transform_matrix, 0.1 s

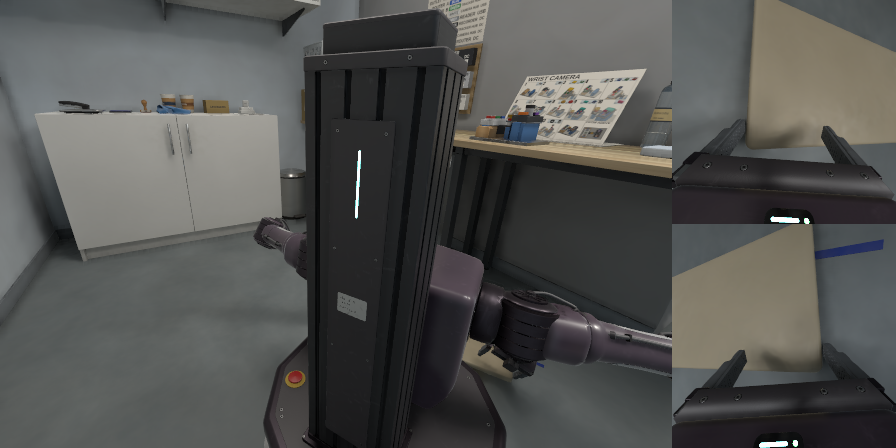R 459 -243 76, 39 30 -87, 2 -95 -32, 110. L 459 222 76, 38 -31 -87, -2 -95 33, 110. Base. Camera -480 -157 868, 80 48 -37, 52 -85 2
right matrix: 0.920 0.023 0.391 0.459 -0.105 -0.947 0.303 -0.243 0.377 -0.320 -0.869 0.076; gripper: 0.110
left matrix: 0.924 -0.024 0.382 0.459 0.104 -0.945 -0.309 0.222 0.368 0.325 -0.871 0.076; gripper: 0.110
base: 0.000 0.000 0.000

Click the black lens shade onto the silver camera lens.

right matrix: 0.920 0.025 0.390 0.459 -0.107 -0.944 0.312 -0.241 0.376 -0.329 -0.866 0.077
left matrix: 0.924 -0.028 0.382 0.459 0.104 -0.942 -0.320 0.219 0.369 0.336 -0.867 0.077
